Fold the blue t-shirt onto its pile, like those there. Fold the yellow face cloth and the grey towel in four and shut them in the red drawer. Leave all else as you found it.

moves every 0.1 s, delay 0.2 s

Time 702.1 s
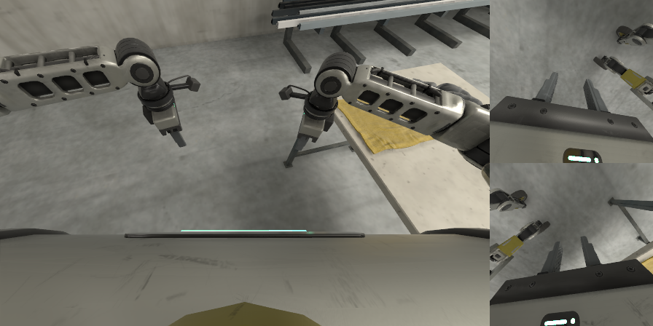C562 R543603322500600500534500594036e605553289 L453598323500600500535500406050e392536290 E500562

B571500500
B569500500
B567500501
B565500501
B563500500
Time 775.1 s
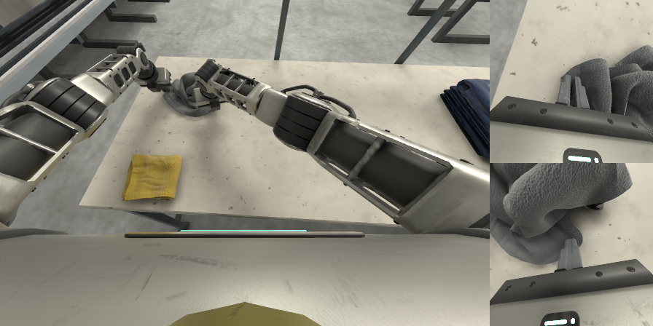C562 R470616374486588545596500529000e526554298 L418616400498586551600500505007e424552302 E500562

R512506495499502499500 L502506491
R514507494499502499500 L503507489498501500500
R516508494499503499500 L503508487
R518509493 L504509485497500500500
R520510492498502499500 L504510484497501500500
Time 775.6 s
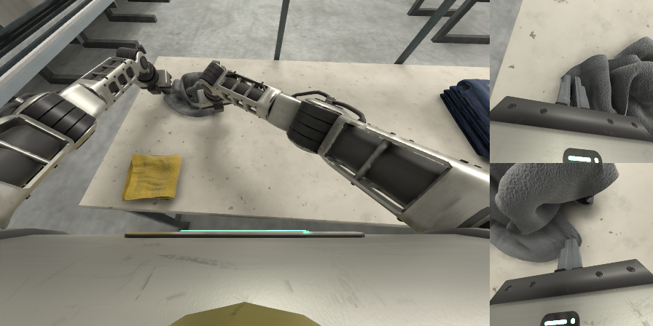C562 R475616372488588546597500525000e535558299 L420616396498586550600500503007e417556297 E500562

R521510491498502499500 L505512484497501500500
R521511491498503499500 L505512484
R521512492498503498500 L506513483496501500500
R521513492497503498500 L506514483
R521513492 L506515484
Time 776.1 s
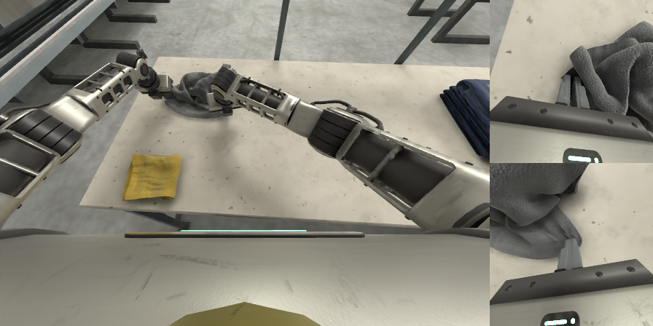C562 R483617368489588546597501522000e547563300 L422616389499587549600500502007e410559292 E500562

R520513492497503498500 L507515484496500500500
R519514492 L507515485
R519514492498503498500 L508515485496501500500
R520514492497503498500 L509516485
R520514492497503498500 L510516485
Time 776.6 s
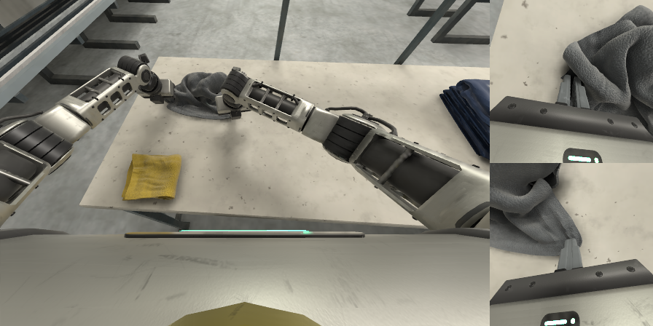C562 R491617365490588546598501519000e555566299 L426616383499587549600500501006e406561288 E500562

R519514492 L511515486495501500500
R519513491497503498500 L512515486
R520514491 L513515485
R519514492497503498500 L513515485
R520514492 L514515486496501500500
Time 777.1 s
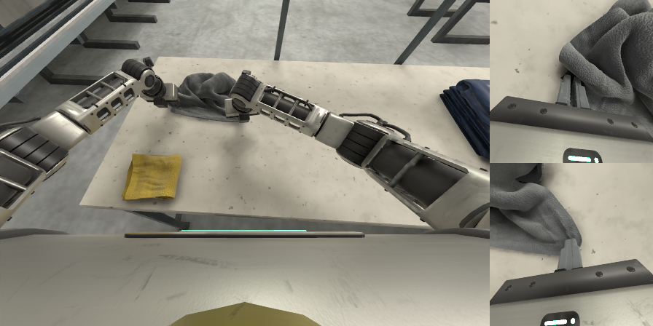C562 R498617361492588546599501516000e563569297 L431616378499588548600500501006e404562285 E500562

R520513491497503498500 L514515486
R520513491497503498500 L515515486
R519514492497503498500 L515515486496501500500
R519514492 L515515486
R520513491497503497500 L516515486
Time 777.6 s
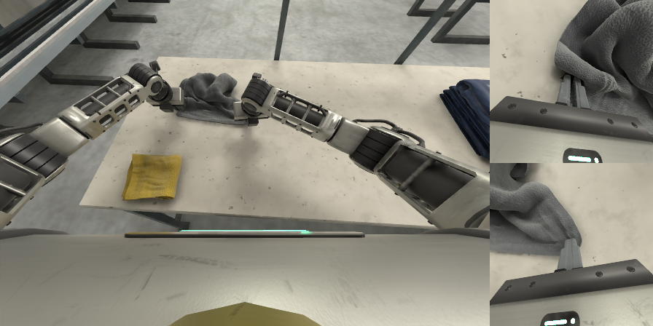C562 R505617357493588546599501512000e570570294 L438616373500588547600501500006e403564284 E500562

R520514491 L516515485496501500500
R519513492497503498500 L516514485
R520513491 L516514486
R520513491497503498500 L515514486496501499500
R519513491 L515514486
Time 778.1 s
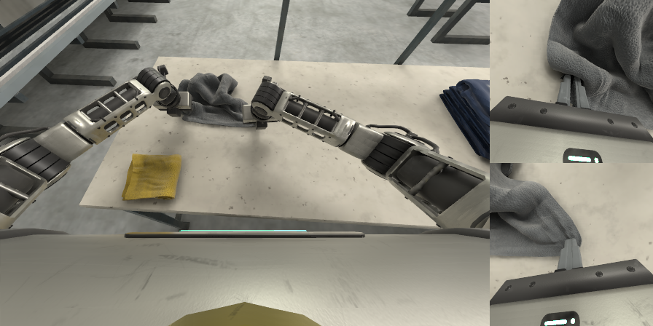C562 R513617354495589546600501509000e577571291 L445616367500588547600501499006e404566283 E500562

R519512492497502498500 L514514486496501500500
R519512491497503498500 L515514486
R519512491497503498500 L515513486
R519512492 L515513485
R520512492497502498500 L515513486496501500500
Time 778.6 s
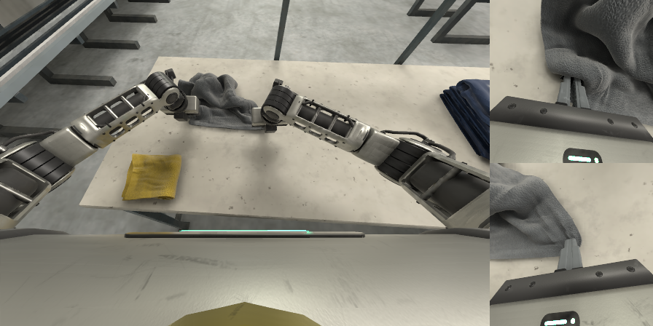C562 R520617350497589546600501505000e583572288 L452616362501589546600500498006e405567282 E500562

R519512491497503499500 L515513486
R519511491497503499500 L515513486497501500500
R519511491497502498500 L515513486497501500500
R518511492497502498500 L515513486
R518511492497503498500 L515513486497501500500
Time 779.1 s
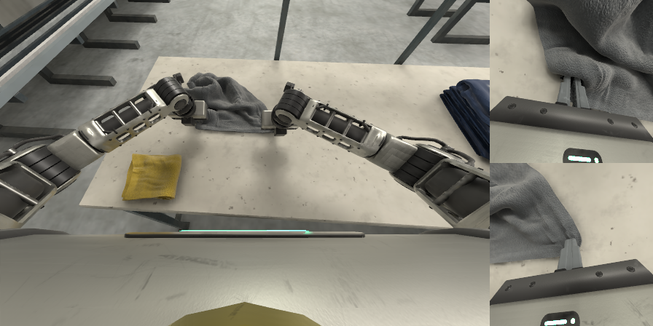C562 R529617347499589545600501502000e590572284 L459616356501589545600500497006e406569282 E500562

R519511492 L515512486
R519511492497502499500 L515512486496501500500
R519510492497503499500 L515512486
R518510491 L515512486497501500500
R518511491498502498500 L516512486
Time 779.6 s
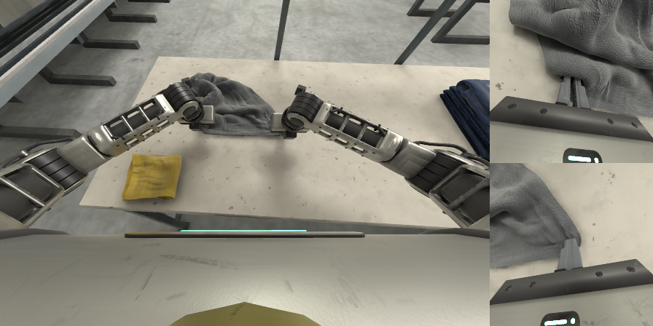C562 R536617344500590544600501498000e596571280 L466616351501590544600500496006e409571282 E500562

R518511492498502498500 L515512486497501500500
R519510492497503499500 L515512486
R519510492497503499500 L516511486497501500500
R516510493 L513511489
L507511493497501500500
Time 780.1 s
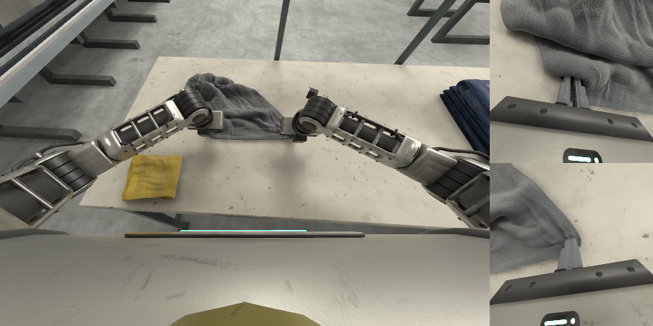C562 R543617340502590544600501495000e602569276 L473616345502590544600500495006e412574282 E500562

hold
hold
R504509498498501499510 L501511497497501500504
R504509498498501499514 L501510497497500501516
R503507498 L500509497498500501500
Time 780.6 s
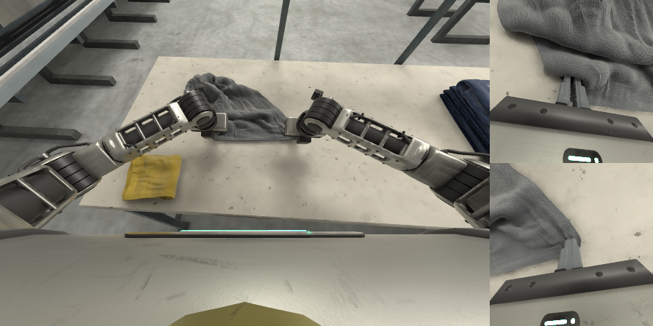C562 R545617340502590544600500494004e603569275 L475616344503590543600499494010e413574282 E500562

R502505498497500499506 L499507498
R501502497496498498500 L499503497496503501500
R501497496495495497506 L499499495494505503505
R500491495494494497500 L499493495494506503500
R500487495495494498506 L500487495495506503503
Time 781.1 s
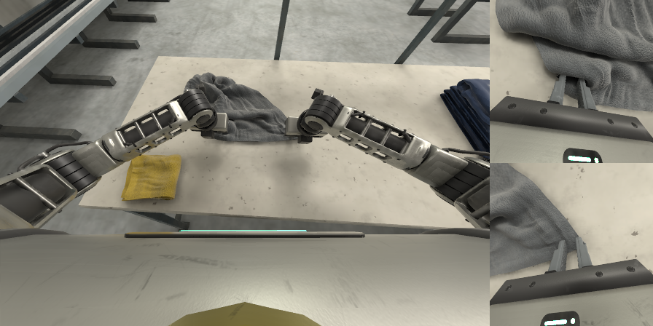C562 R545616338503592540600498497024e603568275 L475616343502592540600501491027e413573282 E500562

R500487496495494498500 L500486496495506503500
R500490496495494497500 L500490496495507503500
R499494498495490497500 L500494498496511503500
R499497499496485497500 L500497499497515503500
R500499499496483498500 L501499499497517503500
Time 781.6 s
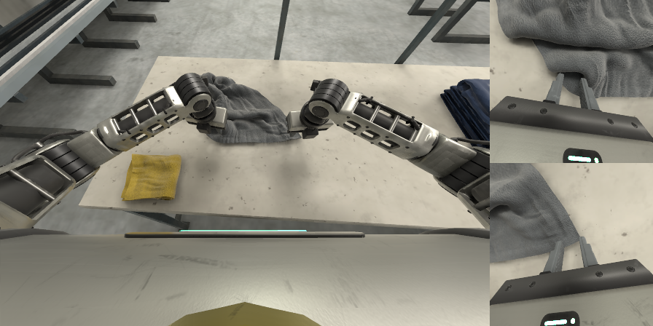C562 R545610336503595532599494511030e603565278 L475610341502595531597505477030e413569286 E500562

R500499499496483498503 L501499499496517502504
R499499499496483498500 L500499499496517502500
R499499500496483497500 L500499499497517503500
R500499499496482497500 L501499499497517503500
R499499499496482498503 L501499499496517503500
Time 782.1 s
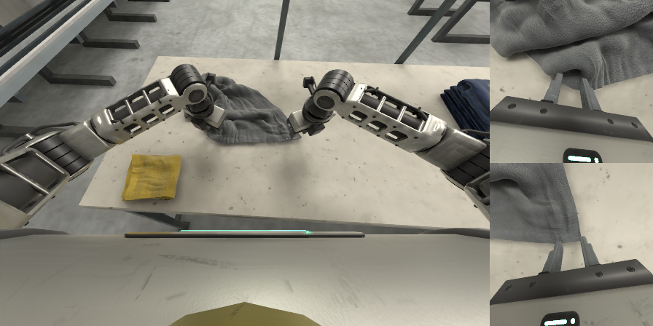C562 R545609336498597525590491542033e604561280 L475609340506597524585508447034e412566288 E500562

R500499500496483498500 L501499499496518503500
R500499500496483497500 L501500499497518503503
R499499500496483497500 L500499499497517503500
R499500500496483498500 L500499498496517503500
R500500500496483498500e499492506 L500500499496517503500
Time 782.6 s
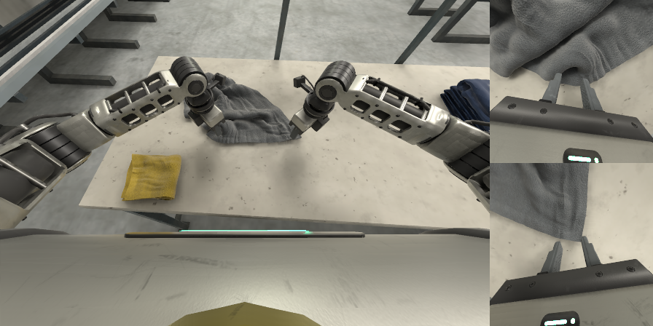C562 R545609336496599516572491569036e604559283 L475609339507599515563508422037e412563290 E500562

R501499501496483498504 L501500499497517502503
R500499501497483498500 L501500499497517502500
R500500501497483497504 L501499499497517503500
R500500501496483497500 L500500499497517503500
R500500502496483497500 L500500499496517503503
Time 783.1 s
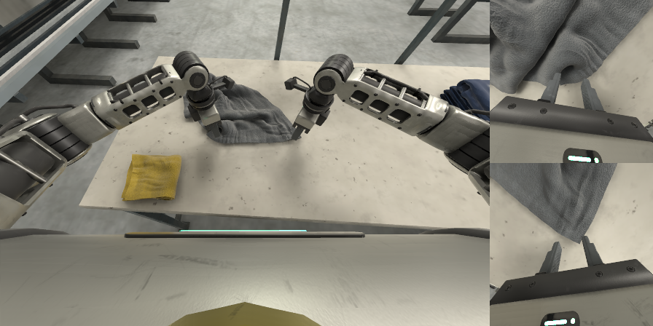C562 R545608336496600508546494589042e602556286 L476609339506600507535505406040e414560293 E500562

R500500502496482498500 L500500499496517503500
R501500503496482498500 L501500499497518503500
R501500503496483497500 L500500499497518503500
R500500503497484497503 L500499499497516503500
R500500502498490499500 L500500499498510502500e502494504
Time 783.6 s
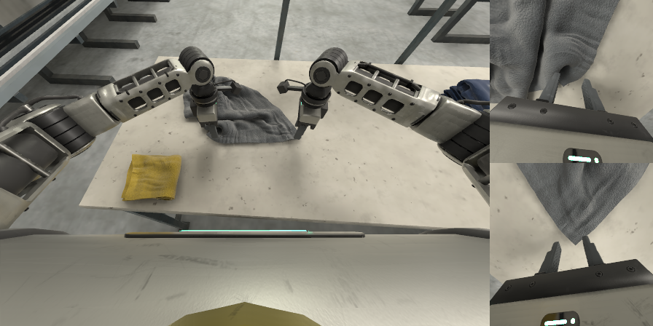C562 R545608337500600500515500599042e599554290 L476609338501600500502500400043e417558296 E500562

L500500500
hold
hold
hold
hold
R499501501501496500500 L499501500501507499500
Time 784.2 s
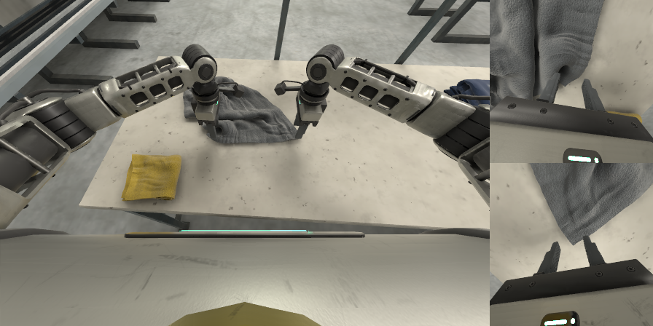C562 R545608338501600498506502600045e598554291 L476609338499600498494498400043e417556297 E500562

R498501502502491500500 L499501500502514499500
R497501502502489500500 L498501501502516499500
R497501501502489501500 L499501501502516499500
R497502501502490501500 L499501501502517499500
R498502501502490501497 L499502501503517499500
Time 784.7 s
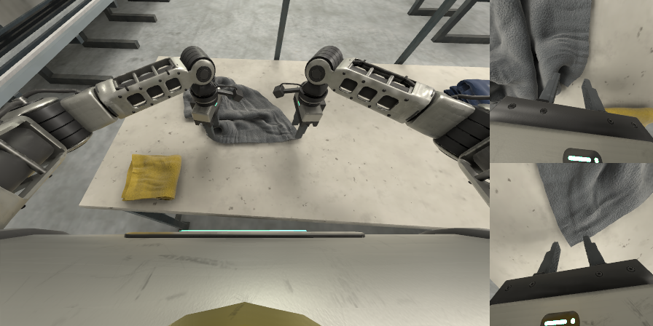C562 R544609338500600501492499600045e598554291 L475609338501600500472501404043e416555297 E500562

R498502501503490501500 L499502501503517499500
R499503501503489500500 L499503500502516499500
R499504501502489500500 L500502500502516499500
R499504501502491501500 L500503500502516499500
R500504500501494501500 L500504500501510499500
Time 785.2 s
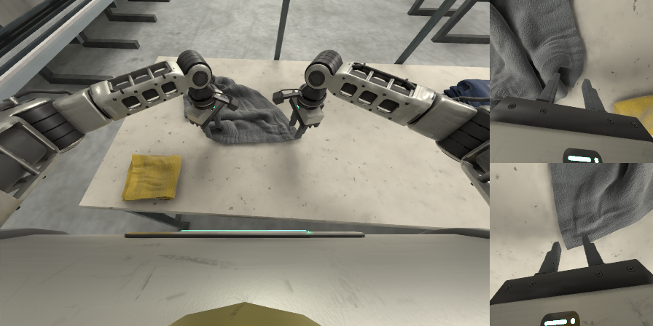C562 R543610339499600505473494596042e599554290 L475610339503600504444505417043e413555296 E500562

R500505500 L500505500
R500507500500500500500 L500507500500500500500
R500508500 L500508500
R500509500 L500509500
R500509500 L500509500
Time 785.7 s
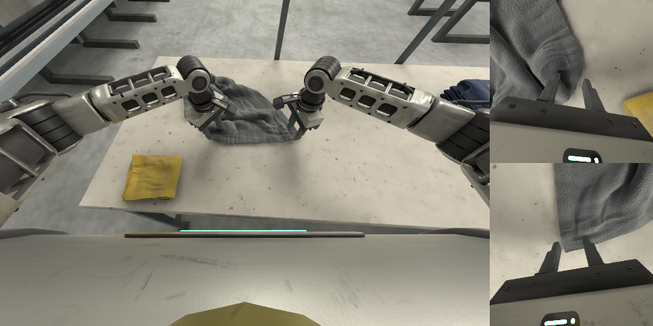C562 R543613339498600506468493594042e599555289 L475613339504600505437507423043e413556295 E500562

L500506500
hold
R500500500
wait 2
L500496500
L500493499
L500492499
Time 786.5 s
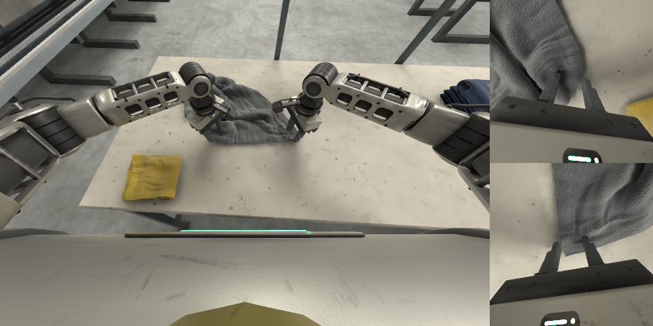C562 R543616339498600506468493594042e599556289 L475615339504600505437507423043e413557295 E500562

L500495499
L502497497500498500500
L504499495501496499500
L505501494501496499500
L504501495500496500500
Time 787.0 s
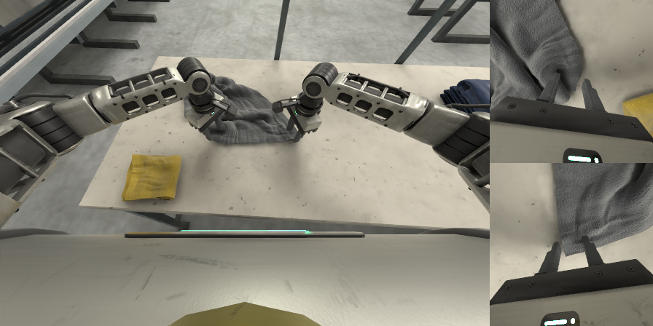C562 R543616339498600506468493594042e599556289 L475612338504600505439507421043e412556295 E500562

L503502497500497500500
L502503499
L500504500
L500505500
L500506501
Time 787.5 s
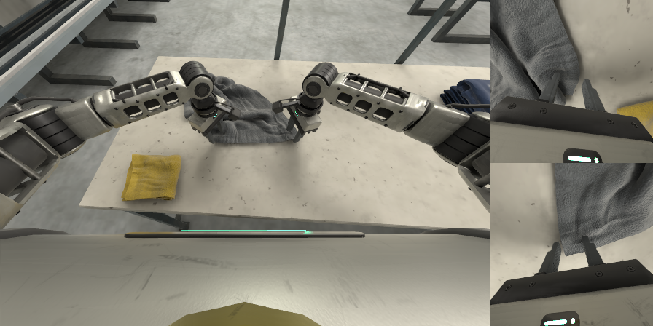C562 R543616339498600506468493594042e599556289 L477613336505600507443508418043e413557294 E500562

L500507501
hold
hold
hold
hold
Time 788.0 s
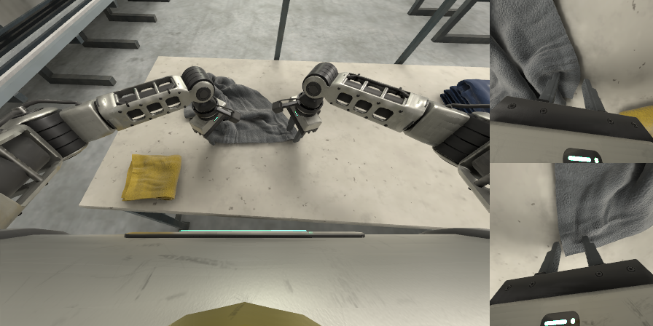C562 R543616339498600506468493594042e599556289 L477616336505600506443508418043e413558294 E500562

hold
R500501500 L500501501
L500502501
R500502500 L501502500
L501502500
R500501500
R500501500 L500501500
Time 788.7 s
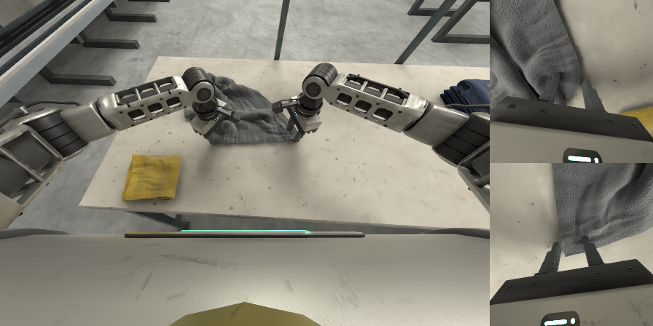C562 R543616339498600506468493595042e599556289 L477617336505600507443508418043e414558294 E500562

R500502500 L500501500
R500503500 L500502500
R499504500
R499504500
R500503501 L500502500
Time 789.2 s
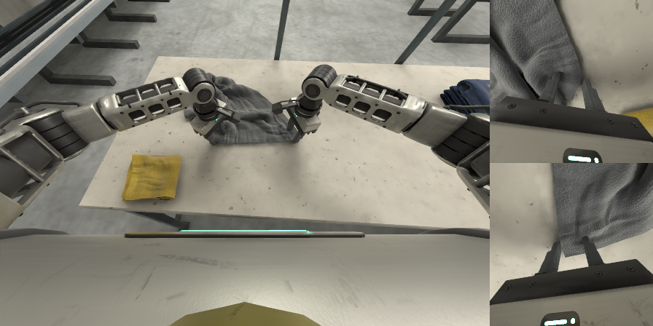C562 R543618339498600506468493595042e599556289 L477617337505600507443508418043e414559294 E500562

R500503501500500500495 L500502500500500500494
R500504501501500500500 L500501501
R499503502 L501501502
R499503502501500500500 L501502502
R499503502501500500490 L501502501500501500495
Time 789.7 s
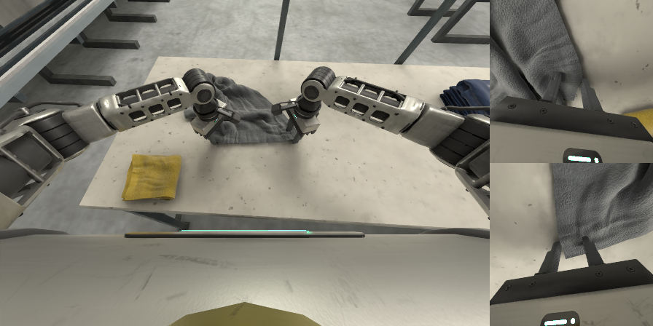C562 R543618340498600507468493594042e598557289 L477617337505600507443509418037e414559294 E500562

R499502503 L501502501
R500502502501500501500 L501502502500500500500
hold
R500502502501500500495 L500502501500500500495
R499503503501500500500 L500502501
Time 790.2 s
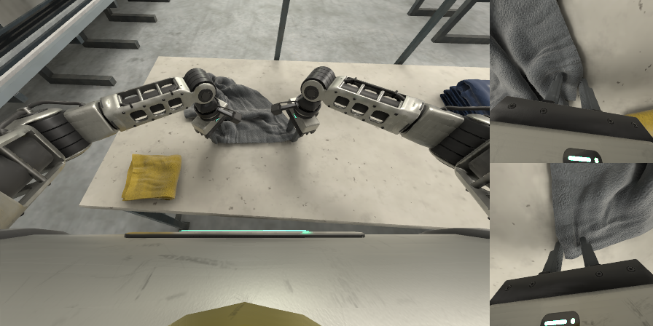C562 R542618340497600509468491594027e599557289 L478617338506600508442510419027e414559294 E500562

R499503503501500500497 L500503502501500499500
R499502503
R500502502501500500497 L500502501500500500495
R500502503502500501500 L501502501500500500500
R500502502 L501503502501500499500
